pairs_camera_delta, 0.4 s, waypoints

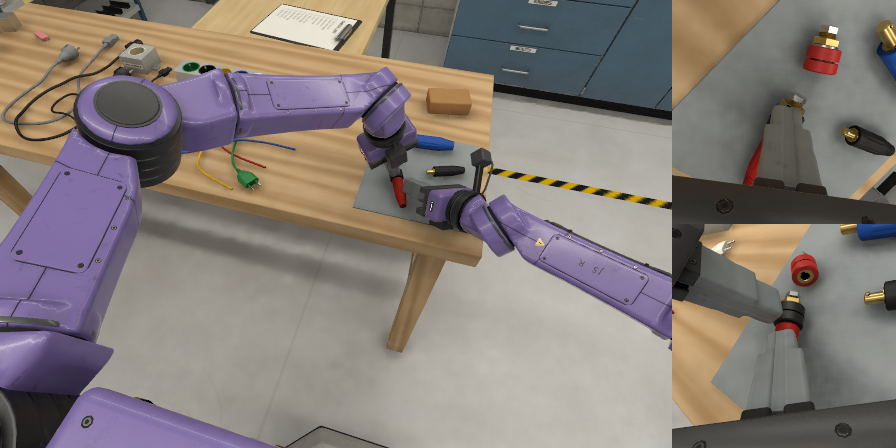R 146 -73 723, -50 -37 78, 86 -10 50, 0. L 113 -113 745, 23 34 91, 89 -46 -5, 0. Camera 576, 0 -59 -81

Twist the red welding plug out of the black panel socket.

R: position x=-3 y=-12 z=-8 rotation rx=-1.4 ry=+0.3 rz=-0.3 grip=+17 | L: position x=-6 y=-12 z=-9 rotation rx=-0.2 ry=+1.0 rz=+0.1 grip=+25
